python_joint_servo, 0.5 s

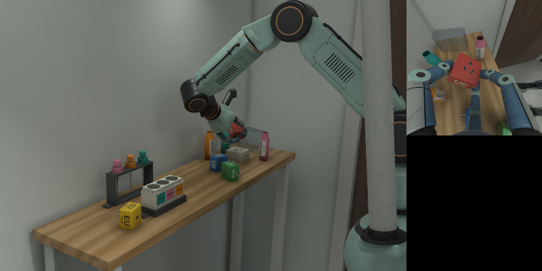R joints -20 34 91 -56 78 -98, 500 -18 111, 4 -81 -58, -83 30 -47, 39, tips 0 -50 147, 12 11 147, -12 10 148. Torso joints 229. Camera -473 1055 480, 70 -66 -25, -68 -73 3
arm.servo_j([-0.350, 0.588, 1.594, -0.975, 1.367, -1.716])
arm.gripper.move(0.039)
arm.move_thumb(0.000, -0.050, 0.147)
arm.move_index(0.012, 0.011, 0.147)
arm.move_middle(-0.012, 0.010, 0.148)
torso.move(0.229)

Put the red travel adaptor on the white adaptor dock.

arm.servo_j([-0.311, 0.582, 1.639, -1.080, 1.324, -2.049])
arm.gripper.move(0.024)
arm.move_thumb(0.000, -0.030, 0.144)
arm.move_index(0.012, 0.005, 0.146)
arm.move_middle(-0.009, -0.004, 0.144)
